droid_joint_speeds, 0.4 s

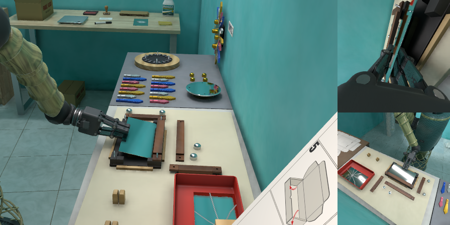R joints 135 13 42 132 -149 -79 50, 709 -7 68, 96 -2 -27, -27 0 -96, 13. Torso joints 407. Base. Camera 866 -1093 694, 0 89 -45, 100 2 3

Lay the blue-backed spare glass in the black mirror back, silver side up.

[-0.06, -0.03, -0.02, 0.00, -0.06, -0.05, 0.05, 0.88, 0.000, 0.000, 0.000, 0.000]
